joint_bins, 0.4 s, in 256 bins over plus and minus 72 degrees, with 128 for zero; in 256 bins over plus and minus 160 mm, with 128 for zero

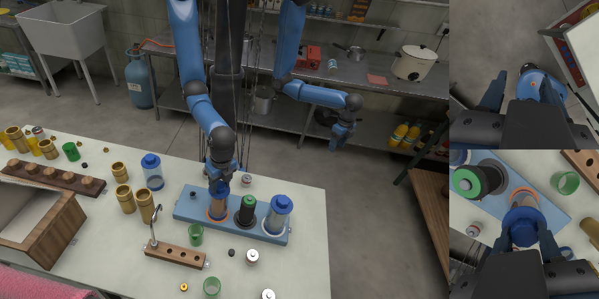R joints -12 25 80 0 -105 -15, 569 -106 212, 0 0 -100, 47 -88 0, 43. L joints 43 -4 106 2 -98 -17, 341 451 151, 8 3 -100, 43 -90 0, 56. Torso joints 840. Base. Camera 1099 -192 925, -70 12 -70, 12 99 6

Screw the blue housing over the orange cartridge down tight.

128 128 128 127 128 208 90 128 128 128 128 128 128 151 128 128 128 128
